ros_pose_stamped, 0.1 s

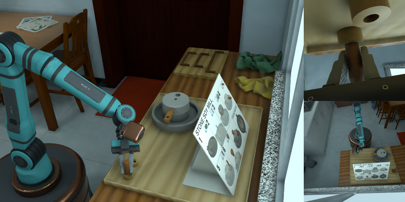R 709 -75 827, 39 -72 -58, 88 48 0, 23. Camera 1247 -832 1759, -39 73 -56, 90 43 -7
pose: {position: {x: 0.7086, y: -0.0746, z: 0.8269}, orientation: {x: 0.455, y: 0.764, z: -0.234, w: 0.393}}
gripper: {position: 0.0234}

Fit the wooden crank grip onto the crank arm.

pose: {position: {x: 0.7086, y: -0.0740, z: 0.8362}, orientation: {x: 0.455, y: 0.764, z: -0.234, w: 0.393}}
gripper: {position: 0.0000}
